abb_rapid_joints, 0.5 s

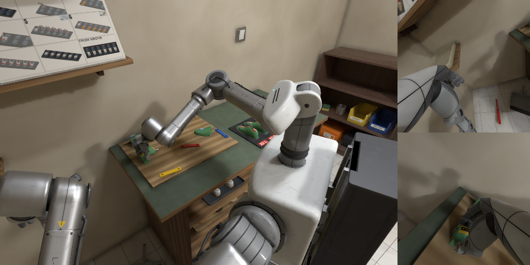R joints 95 41 -101 104 57 -71 110, 711 -67 48, 0 0 -100, 96 -27 0, 36, tips 14 23 135, 25 75 136, 7 76 136, -11 44 71. L joints 28 79 9 129 78 -97 44, 520 430 249, 0 0 -100, -100 0 0, 104, tips 9 10 133, 25 -112 135, 7 -113 135, -11 -113 131. Torso joints 588. Base. Camera -2 511 761, 46 -69 -56, -84 -54 -3
T_ROB_R: MoveAbsJ [95.1,41.3,-100.8,103.8,56.8,-71.2,109.5], vmax, fine, tool0;
T_ROB_R: g_MoveTo 36.4;
T_ROB_R: Set_thumb [14.0,22.9,134.6];
T_ROB_R: Set_index [25.5,75.1,135.7];
T_ROB_R: Set_middle [7.0,75.9,135.9];
T_ROB_R: Set_ring [-10.7,43.5,71.2];
T_ROB_L: MoveAbsJ [27.7,79.4,8.9,129.5,78.3,-97.3,44.4], vmax, fine, tool0;
T_ROB_L: g_MoveTo 103.7;
T_ROB_L: Set_thumb [8.8,9.9,133.1];
T_ROB_L: Set_index [24.9,-112.5,134.8];
T_ROB_L: Set_middle [6.5,-112.6,135.3];
T_ROB_L: Set_ring [-11.4,-113.3,131.3];
Set_torso [588.0];
Set_base [0.0,0.0,0.0];

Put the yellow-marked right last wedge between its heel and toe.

T_ROB_R: MoveAbsJ [98.2,43.4,-100.4,106.2,59.8,-73.1,109.5], vmax, fine, tool0;
T_ROB_R: g_MoveTo 18.1;
T_ROB_R: Set_thumb [16.7,51.7,126.2];
T_ROB_R: Set_index [24.4,62.6,132.3];
T_ROB_R: Set_middle [6.5,62.7,131.3];
T_ROB_R: Set_ring [-10.7,43.6,65.4];
T_ROB_L: MoveAbsJ [27.5,79.4,9.1,129.6,78.3,-97.3,44.4], vmax, fine, tool0;
Set_base [0.0,0.1,0.0];
